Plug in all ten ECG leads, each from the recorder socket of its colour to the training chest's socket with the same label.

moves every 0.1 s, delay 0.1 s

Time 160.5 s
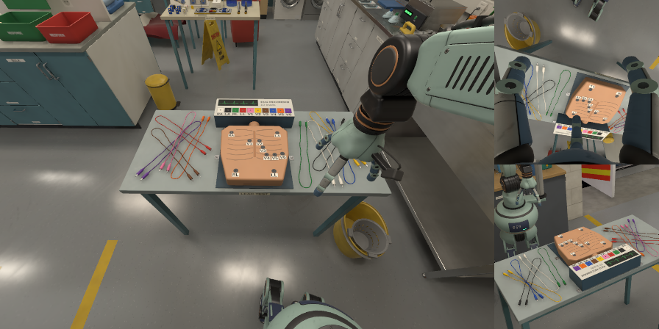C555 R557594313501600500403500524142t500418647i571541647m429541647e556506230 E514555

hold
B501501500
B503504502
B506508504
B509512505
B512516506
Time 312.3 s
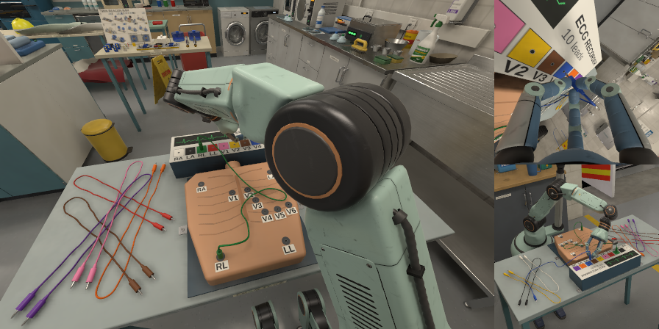C546 R505588376561568541554427542010t500482647i511501645m489501646e523529286 E487546

hold
R501501500500501501500
R502502500500501502500
R502502500
R502503500
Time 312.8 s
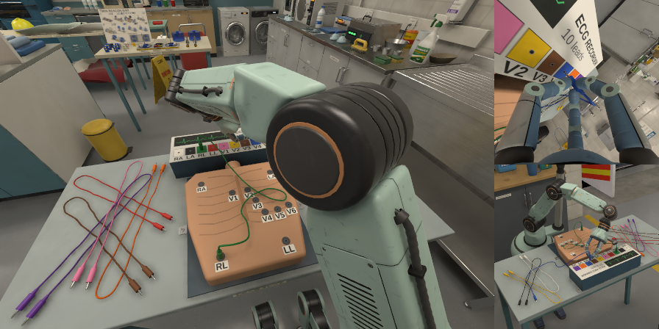C546 R506588376560569541555428541010t500482647i511501645m489501646e523529286 E487546

R503503500
R503502500
R503502500
R503502500
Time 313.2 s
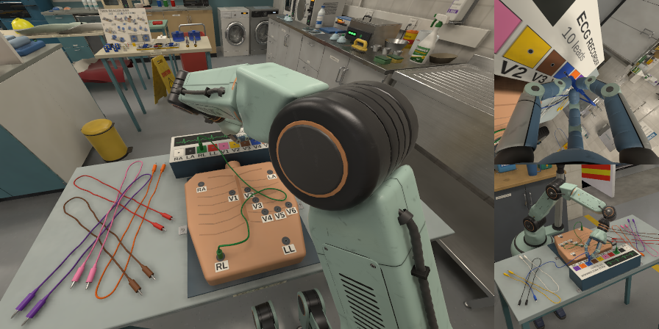C546 R507590376560569541555428541010t500482647i511501645m489501646e524529285 E487546

R503502500
R503503500
R502503500
R500503500
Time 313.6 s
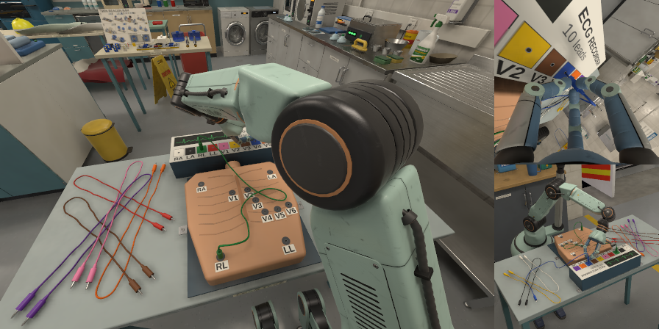C546 R508591376560569541555428541010t500482647i511501645m489501646e524528285 E487546

R499504500
R499505500
R499506500
R499506500
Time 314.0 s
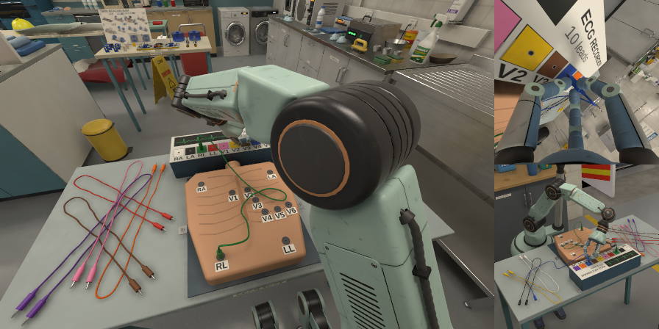C546 R508592376560569541555428541010t500482647i511503646m490502646e524529286 E487546

R500505500
hold
hold
hold
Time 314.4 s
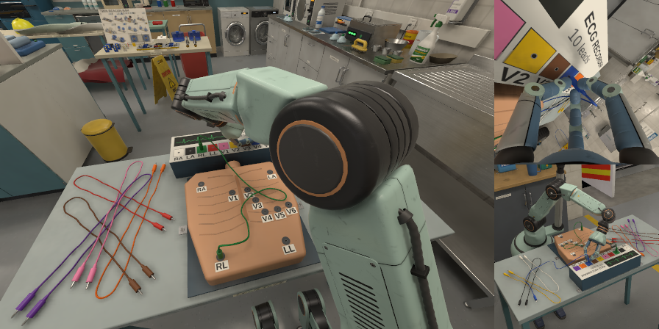C546 R508593376560569541555428541011t500482647i511504646m490503646e524529286 E487546

hold
R500502501500500501500i492498497m508498497
R500502501499500502500i499500500m501500500
R501500501496500505500t500498500i502501500m498501500
R502498501493500509500t500495500i503502500m497502500
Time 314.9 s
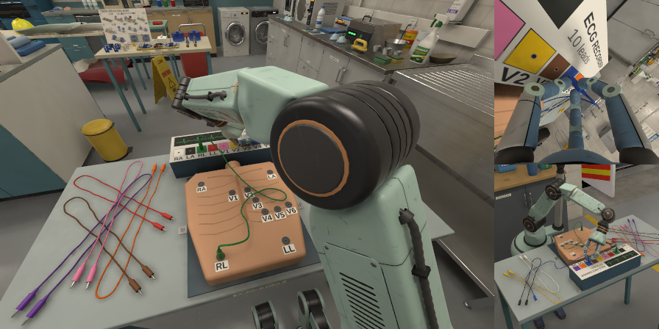C546 R508593376559570541556428541012t500482647i511504646m489503647e524529286 E487546

R503497501492500513500t500498500
R504496502491500515500i502502500m498502500
R504495502490500516500
R503495502489500516500i502501500m498501500
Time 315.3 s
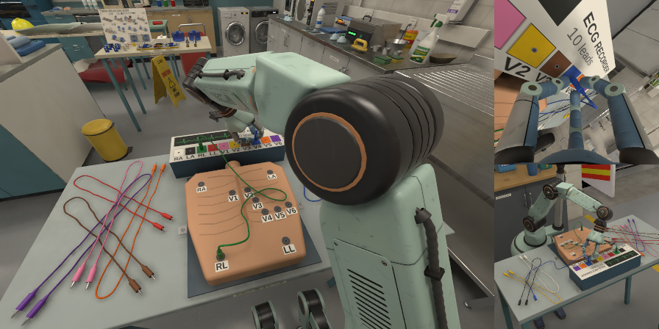C546 R508592376546583532567445549018t500479647i514506646m486505646e528527286 E487546

R503495502489500516500i502502500m497503500
R503496502489500515500i502503500m497504500
R504496502489500515500
R504496502490500515500
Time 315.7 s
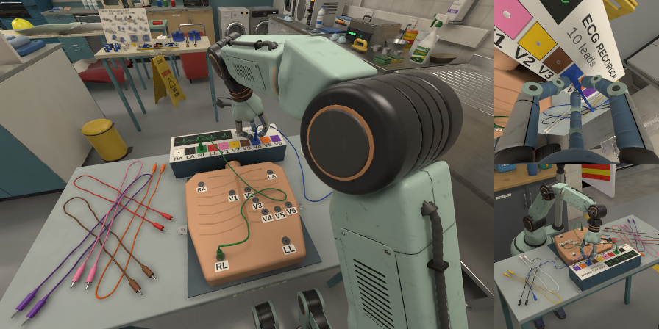C546 R509591377525595517577470556022t500480647i516508646m484508646e533528289 E487546

R503497501491501514500
R502498501492501511500
R502499501494500508500
R501499501497500505500
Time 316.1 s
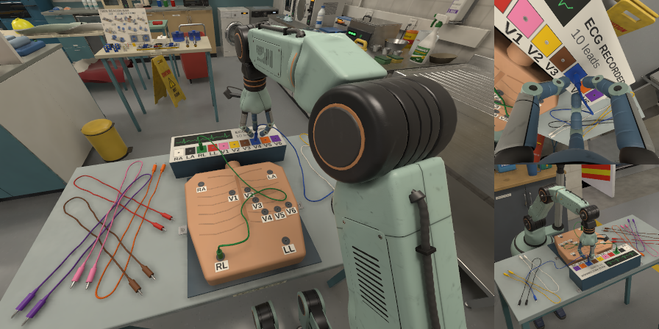C546 R510589377505600503581494558024t500480647i517509646m483509646e536530293 E487546

hold
hold
hold
R501500500499500500500t500505500i496498500m504498500
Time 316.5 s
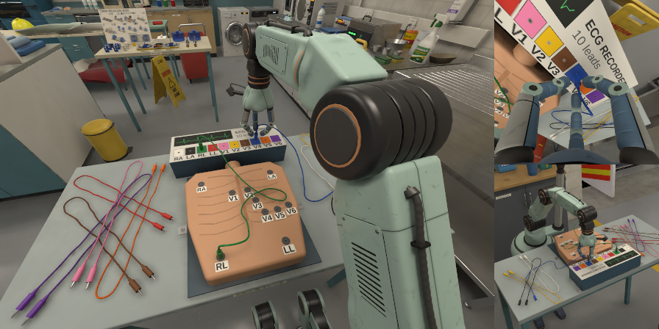C546 R510589377500600500581500558024t500480647i517509646m483509646e537531294 E487546

R502500501
Rt500505500i496498500m504498500
Rt500505500i496498500m504498500
Rt500505500i496498500m504498500
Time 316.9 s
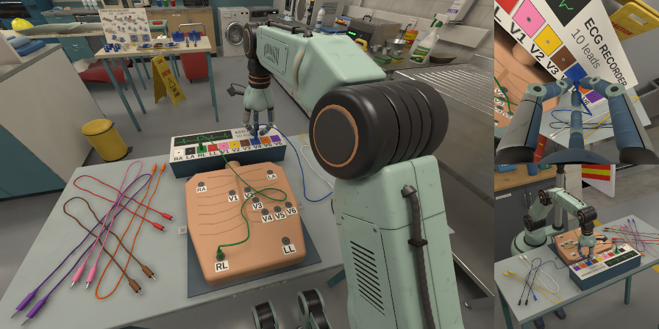C546 R511589377500600499581500558014t500485647i513507646m486507647e537532295 E487546

Rt500505500i496498500m504498500
R499500500t500505500i496498500m505498500
R498500499t500505500i496498500m505498500
R498500499t500500499i500500499m505497500
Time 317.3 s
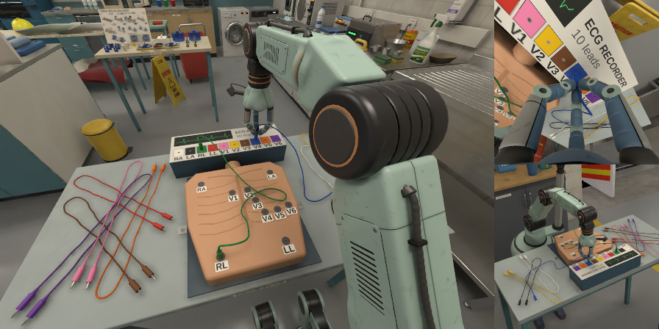C546 R510589377500600500581500558005t500491647i510506647m491505647e537532295 E487546

R498501499t500499499i500500499m503498499
R498501499t500508496i490494495m508495495
R499501499t500514494i483490491m514492490
R500505500t500515493i483490489m515492489
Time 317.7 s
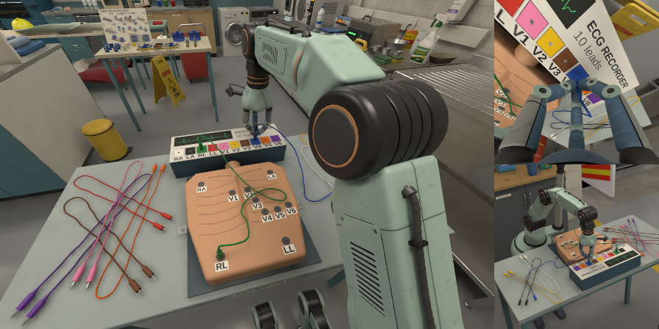C546 R509589377500600500581500558002t500492646i509506647m494503647e537532295 E487546

R501508500
R501512500t500515492i482488488m516491489
R500515500t500516491i480487486m518490487
R500516501t500518490i478486485m520489486
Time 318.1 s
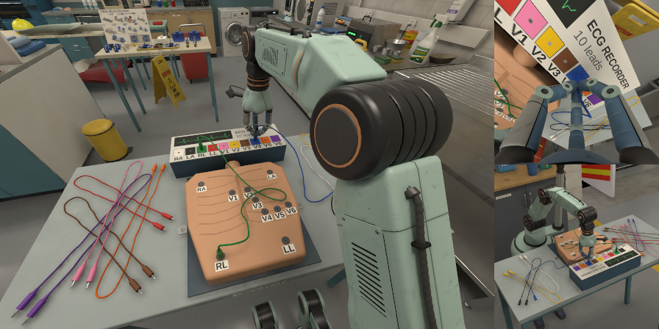C546 R510590377500600500581500558000t500493646i508506646m494503646e537531295 E487546

R500515501
hold
hold
R501509501
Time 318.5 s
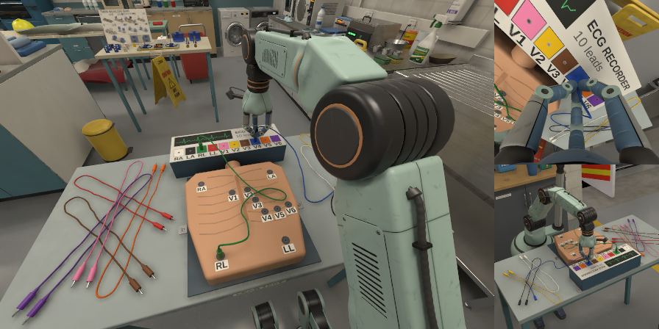C546 R510591377500600501581500558000t500493646i508506646m495503645e537531295 E487546

R501505501
R501501501
R501499501
R501499501
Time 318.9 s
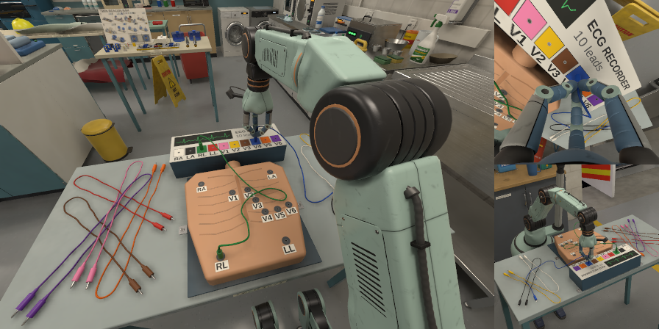C546 R510591377500600500581500558000t500493647i508506646m495503646e537531295 E487546

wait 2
Rt500515490i480488486m517490487
Rt500505495i490494493m507496494
Rt500494499i503501499m495503500
Rt500490500i507503500m490506501
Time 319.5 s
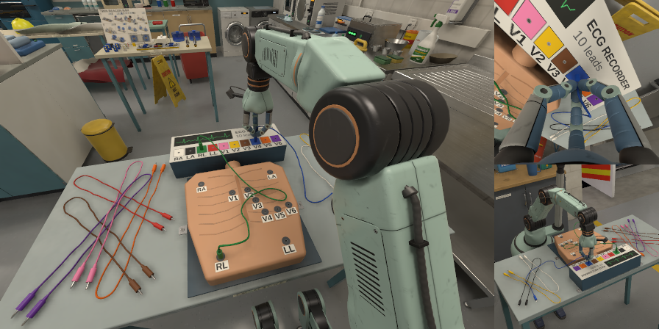C546 R510591377500600499581500558001t500491646i509506646m494503645e537531295 E487546

Rt500490501i508504501m490507502
Rt500494501i506503501m493505501
R500500500i502501500m497502500
Rt500501500
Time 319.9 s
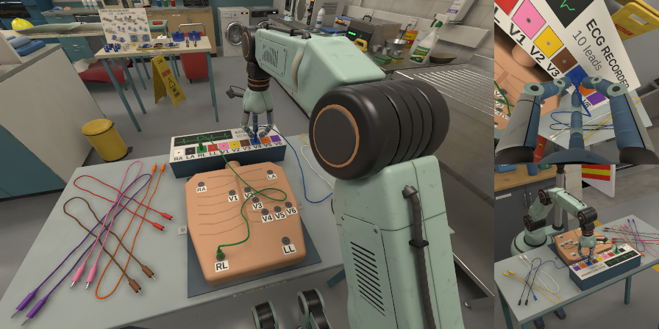C546 R510591377500600500581500558021t500481647i516509647m484509647e537532295 E487546

R500498500t500501500
R500495500
R502489500
R506481500
R514478501500502501500
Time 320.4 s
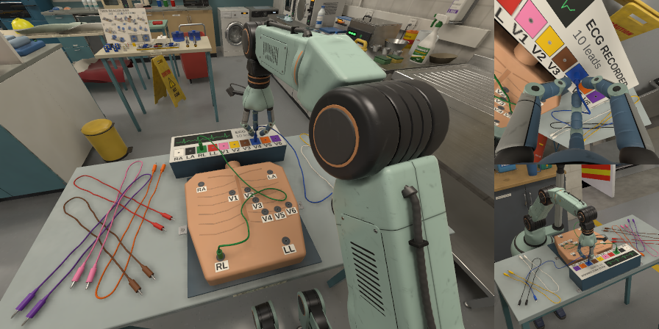C546 R510588377500600500581500558020t500482647i516509646m484509646e537532295 E487546

R523481502499507502500m501500500
R528488503497512504500
R526495503497515505500
R523501502497517505500
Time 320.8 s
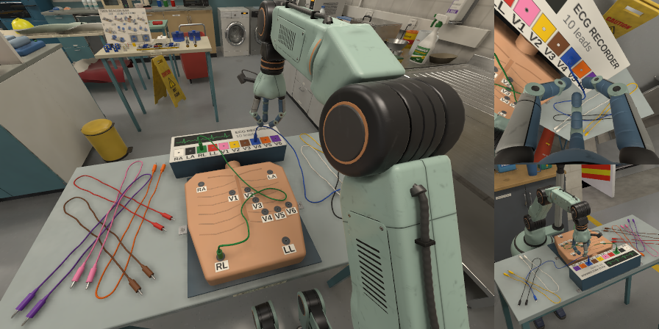C546 R519580378497600498587504550020t500482647i516509646m484509646e541531295 E487546

R521502501498517505500
R521503501498517506500
R522504501498516506500
R522505502499517506500
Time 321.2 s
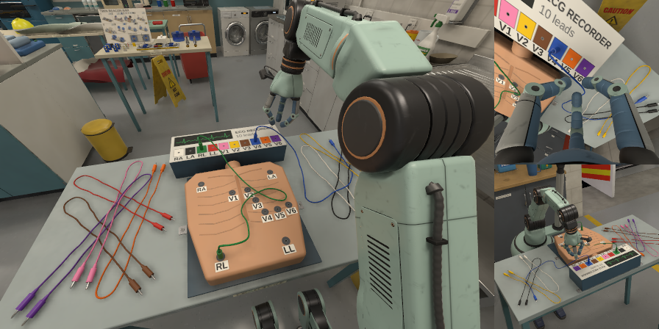C546 R528581378488599496596513526020t500482647i516509646m485509646e546530295 E487546

R521506502499517506500
R521506501500517506500
R521506501500516506500
R520506501501516506500
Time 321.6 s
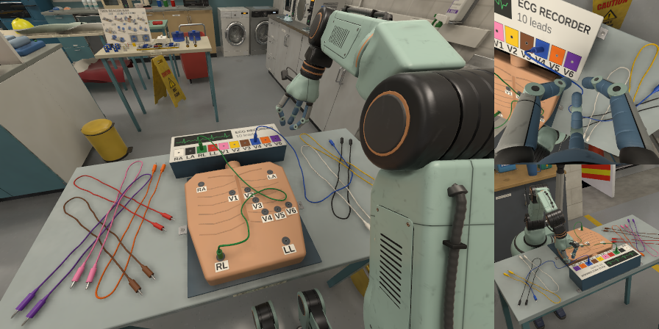C546 R537583379478597499597522501020t500482647i516509646m485509646e551528293 E487546

R520507501501517506500
R521507501501517506500
R521508501501517506500
R520509501502517505500
